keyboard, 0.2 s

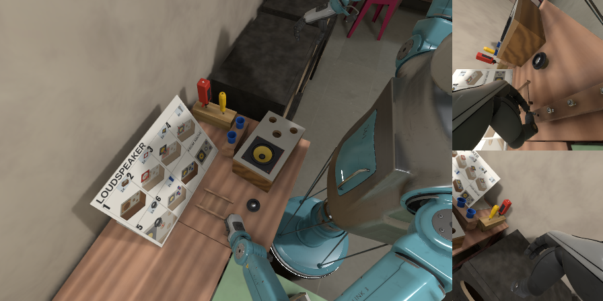R 315 597 840, 0 100 0, -95 0 30, 57, tips 15 11 124, 21 82 125, 4 83 125. L 9 899 189, -35 94 -2, 4 0 -100, 0, tips 18 -36 106, 19 -57 108, 7 -44 67. Base. Camera 1734, 0 87 50, 100 0 0

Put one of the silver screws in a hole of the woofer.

L> d12 r22 w17 e4 middle 0 1 1
